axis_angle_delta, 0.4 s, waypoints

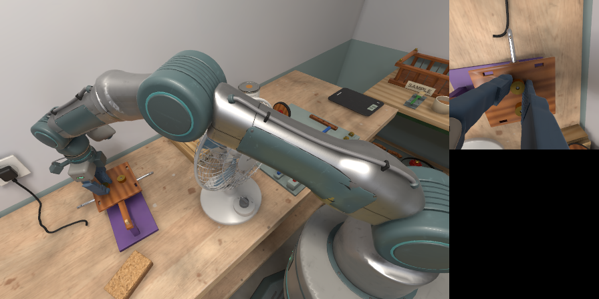R 723 265 102, 9 -7 -99, 77 -63 12, 23. Base. Camera 134 323 658, 49 -52 -70, -75 -66 -4

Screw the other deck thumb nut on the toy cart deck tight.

position: -0.1 -0.2 -0.1; rotation: -0.04 -0.01 -1.00 10.9; gripper: 1.9
base: 0.0 0.0 0.0
